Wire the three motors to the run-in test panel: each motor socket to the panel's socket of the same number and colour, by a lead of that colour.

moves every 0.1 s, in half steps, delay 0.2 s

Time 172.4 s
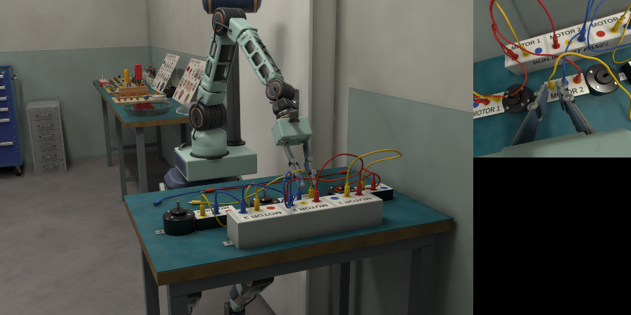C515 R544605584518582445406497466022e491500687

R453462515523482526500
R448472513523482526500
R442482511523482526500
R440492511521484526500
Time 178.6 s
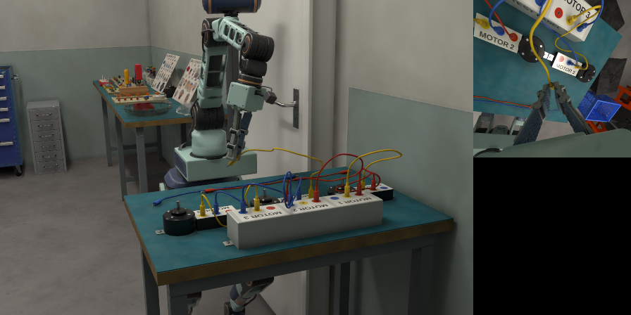C515 R500584576482598491446483418012e485508666

R559500460480512471500
R559502460480512471500
R558504462480514471500
R558508462480514469500
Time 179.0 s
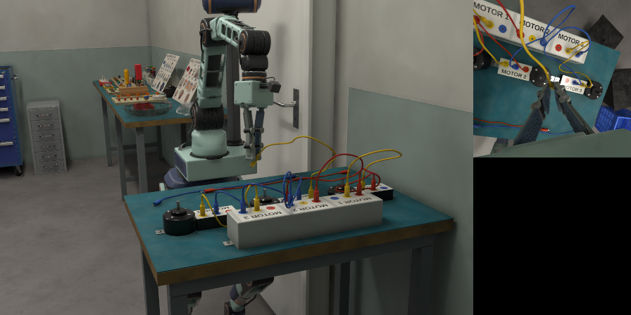C515 R513583567502598479434486426012e484508666

R558512462480512469500
R556520461482512471500
R555530465482514471500
R552538468482512471500
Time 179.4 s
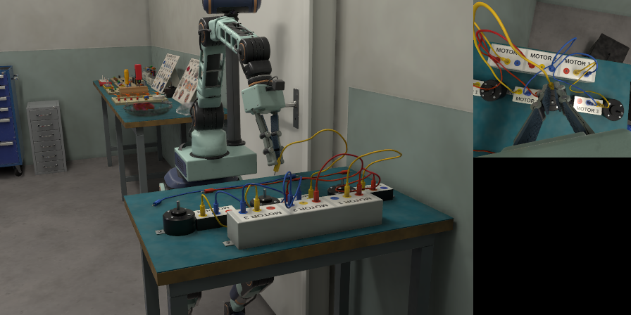C515 R525586559520591465424492435012e483508666

R539544475484510476500
R526546483487508481500
R513536492493504489500
R505522497
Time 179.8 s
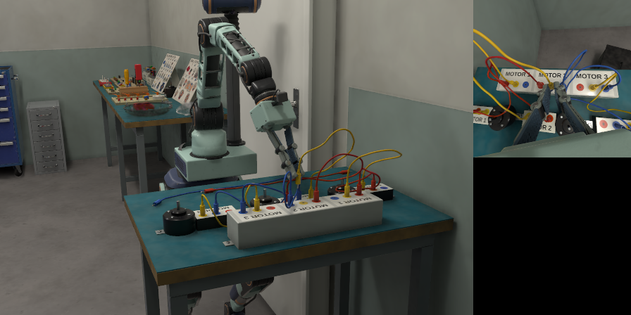C515 R535594552533581452418500443012e482509664

R503510499500500500500
hold
hold
hold
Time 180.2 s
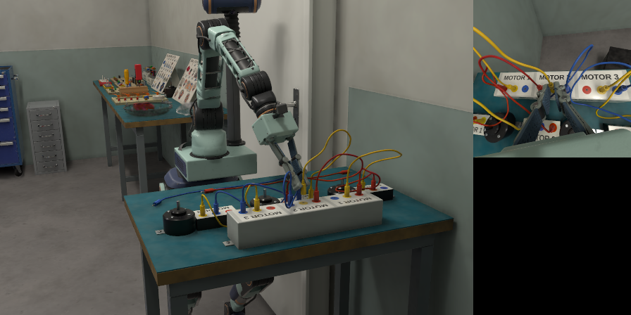C515 R536598551535579450417501445012e482510663

hold
R499502502
R499504502499500502500
R502508501
R502512501
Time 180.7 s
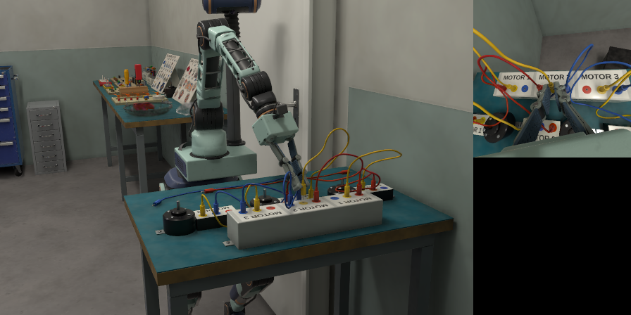C515 R536598551535579450417501444012e482509663

R500514500
R500512500
hold
R500504500
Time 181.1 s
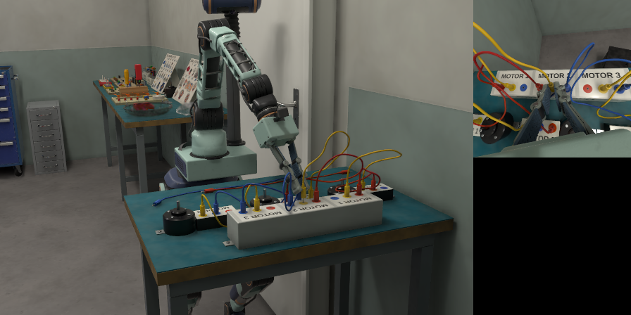C515 R536601551534579449417500445012e483510662

hold
hold
R500512500502500501500
R500524500
R500530500
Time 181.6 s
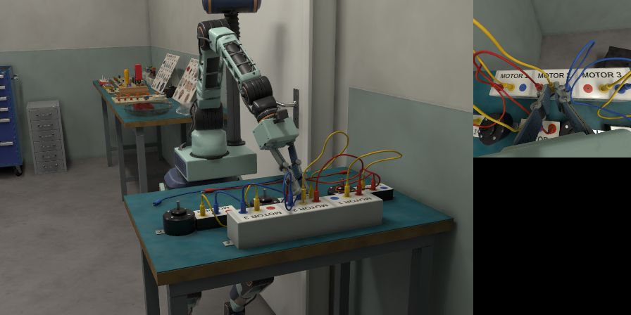C515 R536602551534579449417500445012e483510662

R499530502504500501500
R499530502
R499528504
hold
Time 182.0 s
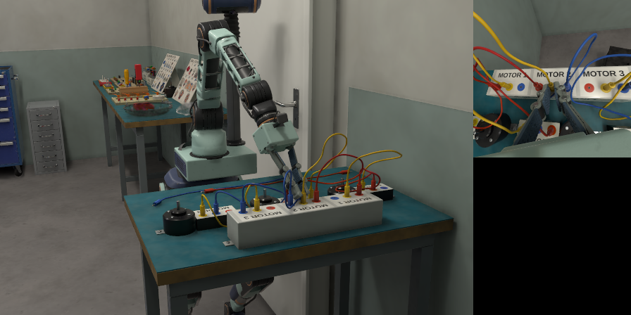C515 R536604551535579449417501445012e482511661

R496530505
R499530504
R499526502
R500514500
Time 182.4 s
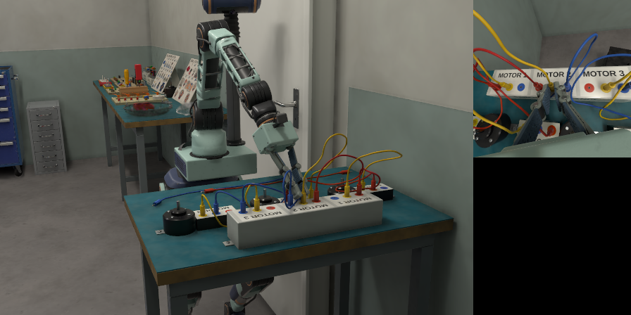C515 R536604551535578448417501445012e482511661

R500502500
R499498502
hold
hold
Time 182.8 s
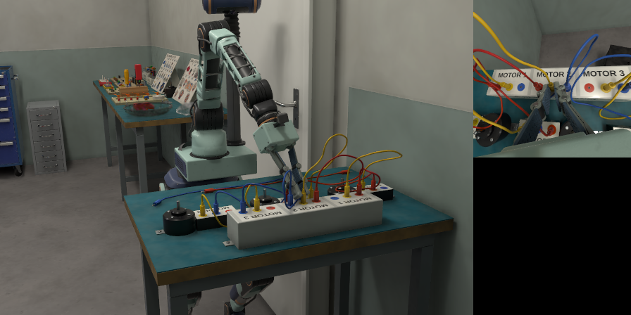C515 R536603551534580450417501445012e483511661

hold
R499498502502500501510
hold
hold
hold
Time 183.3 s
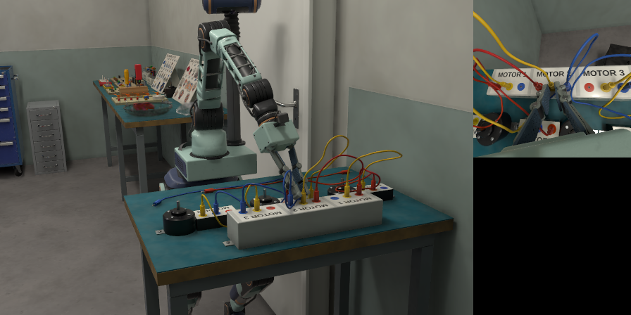C515 R536603552534580451417501445022e483511661

hold
R499492504
R497478510503502499500
R494460519508506496500
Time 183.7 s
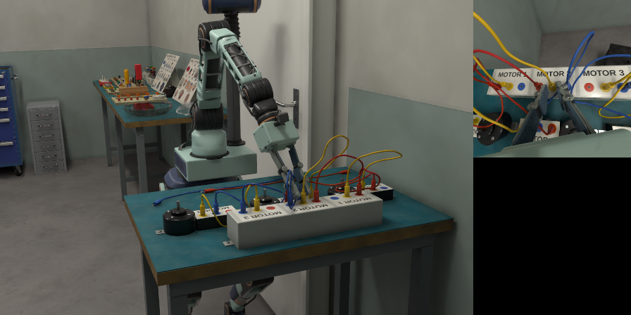C515 R536603552534580451417501445022e483511662

R490446531514512494500
R490446545523518493500
R492456554528522492500
R494468561530524491500
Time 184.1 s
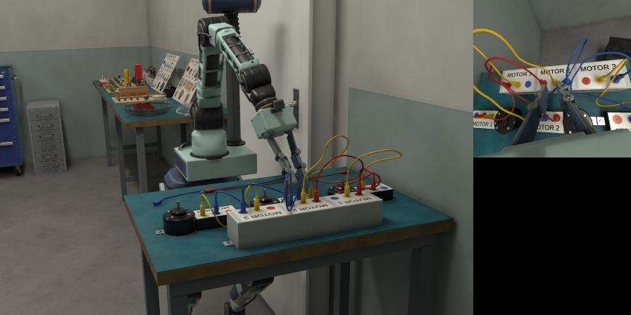C515 R535592558533584457413510452022e483507668

R494478565530524491500
R495488570530524491500
R497498570530524491500
R497504570530524491500
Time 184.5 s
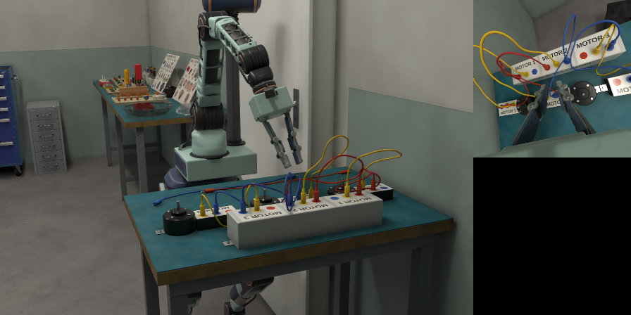C515 R533587572532590470407525473022e482503675

R498508568530522491500
R499510569530522491500
R499514569530524491500
R498516568530524491500
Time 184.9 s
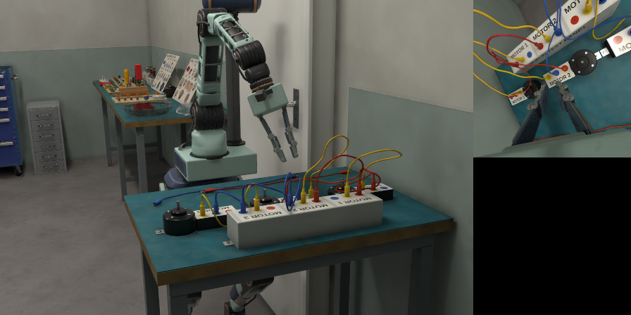C515 R533588588535592484406535496022e481500680

R498516568530522491500
R498516566530522491500
R498518566530524491500
R496520566530524491500
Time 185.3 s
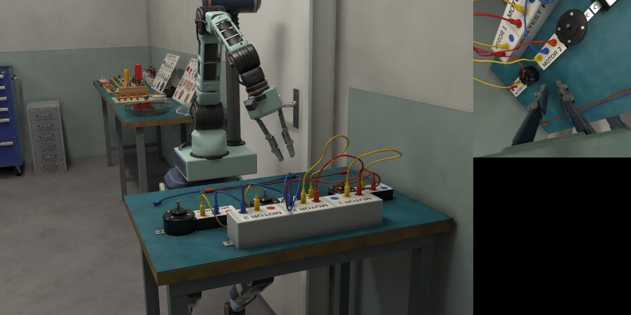C515 R532591602540592498410539521022e480499684

R496520566530522491500
R498522566530522491500
R498522566530524491500
R498524566530524491500
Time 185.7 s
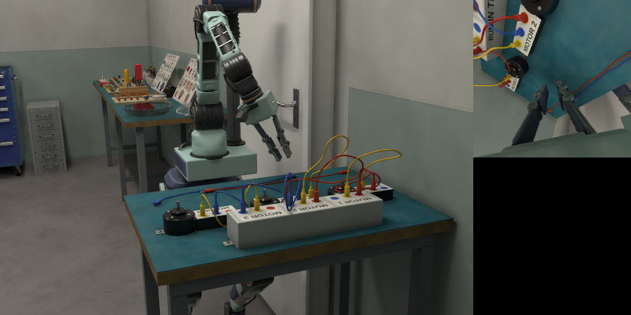C515 R532596617547588510419538545022e478497688

R496526566531522489500
R497526564530522491500
R497528562530522491500
R497530562530522491500
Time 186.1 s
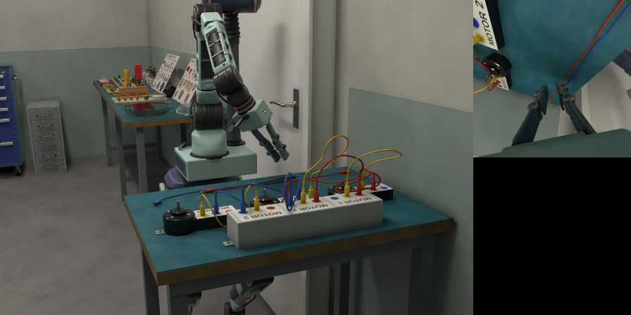C515 R531601631556580520432531566022e477497690

R497530558528522492500
R498526546523516494500
R497518529514510496500
R498510514507506498500
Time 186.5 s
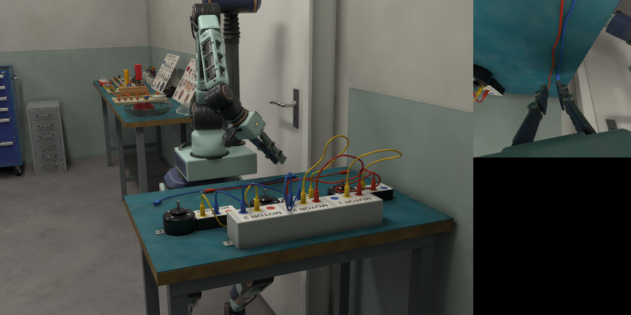C515 R531606642564573525444521580022e476497690

hold
hold
R506506502504502499500
R513512506509504497500
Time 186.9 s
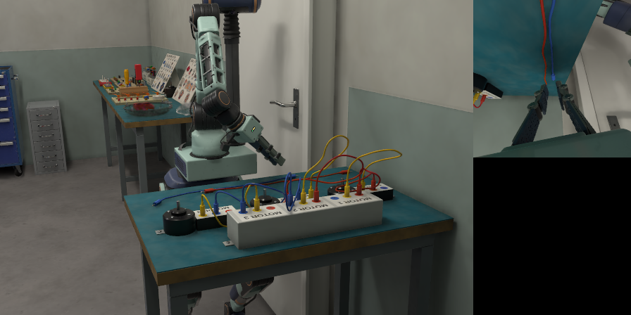C515 R530608645566570526448518583022e476497689

R520522510516506497500
R526530512521510494500
R529538513523512493500
R526540512523510494500e498526441
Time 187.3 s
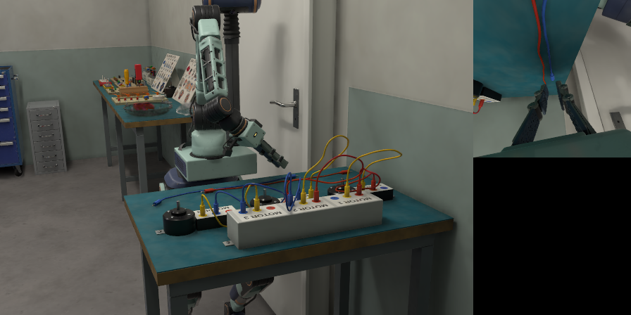C515 R534613647569565530452510587022e477499682

R520534510516508497500e496522451
R515528507509506497500e501518465
R509520505
R506512502
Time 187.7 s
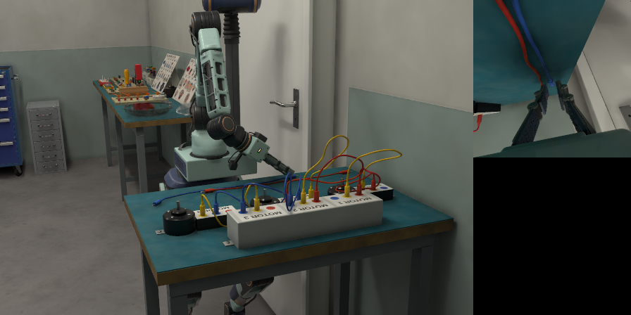C515 R539620649573559534458500591022e476503673

hold
hold
hold
R502502501500500500478
hold
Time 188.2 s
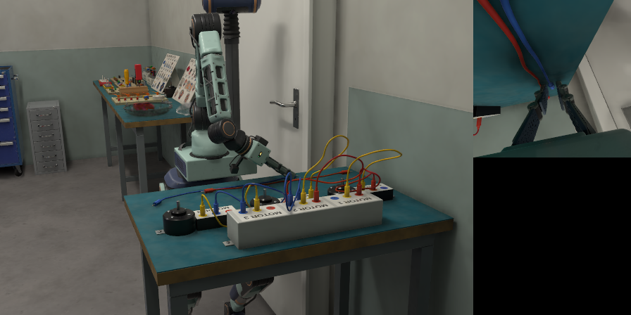C515 R539621649574558534459500591022e477505670

hold
hold
hold
hold
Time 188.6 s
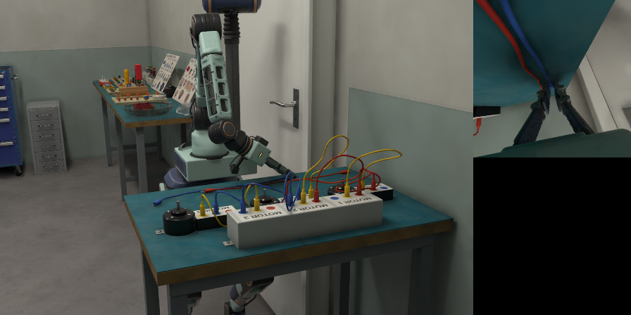C515 R540622649574558534459500591012e477505670

hold
hold
R503490497497498501500
R506478494492494504500
R511464491486490506500
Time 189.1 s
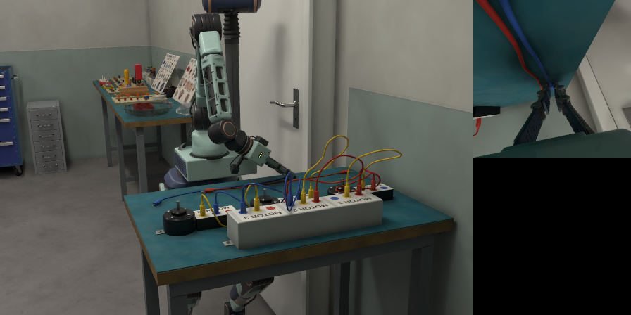C515 R540622649574558534458500591011e477505671

R518452489479486508500
R523446488474480509500
R524446482472478510500
R527450479472480510500
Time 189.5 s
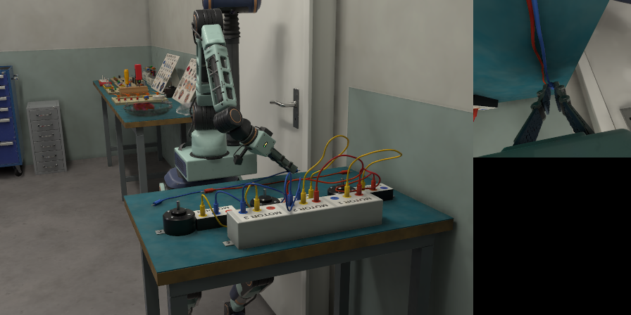C515 R543613647568566532450509586011e479499682

R532452478472480510500
R535458475472480510500
R536462471472478510500
R539466470472478510500
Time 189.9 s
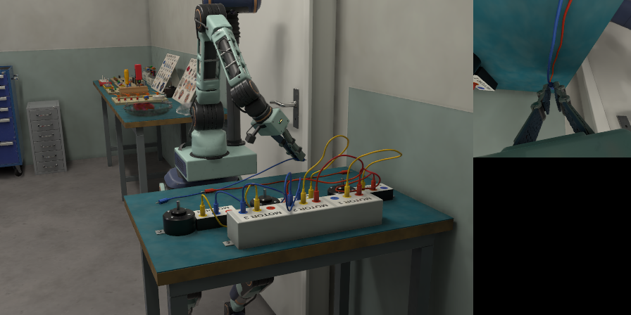C515 R549602643557578527436522574011e480497691

R539470470472480510500
R541476469470480509500
R544478466469480511500
R546482466469480511500
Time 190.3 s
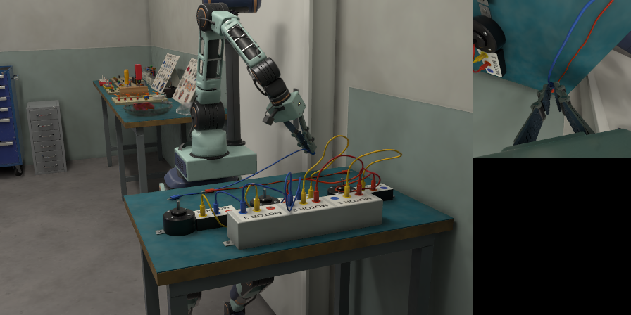C515 R556596638548586519424529559011e482496692

R547486464470478509500
R544490466472478510500
R545494464470480509500
R547496464470480509500
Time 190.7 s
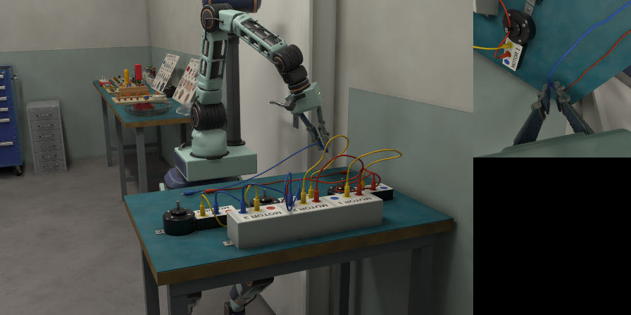C515 R567592629537593504413533535011e488498689

R547498464469480511500
R545500464469480511500
R544502466470478509500
R545504464470478509500
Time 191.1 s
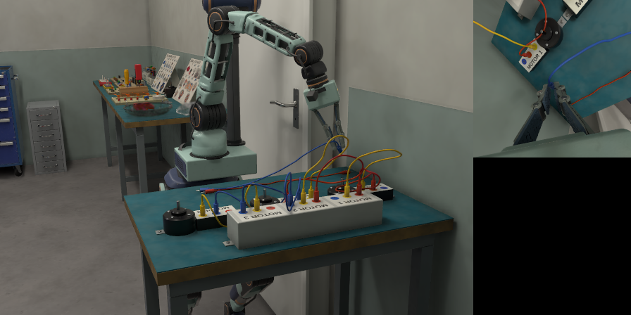C515 R577591621530595488406531514011e494500686

R545506464470480509500
R545508464470480509500
R544510466471478512500
R544516466471478512500
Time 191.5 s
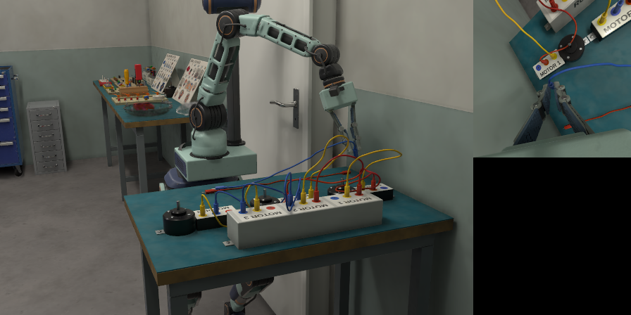C515 R587593614526593472403525492011e502503684

R542520465470480509500
R537528468470480509500
R534534473470480509500
R526540479474482509500
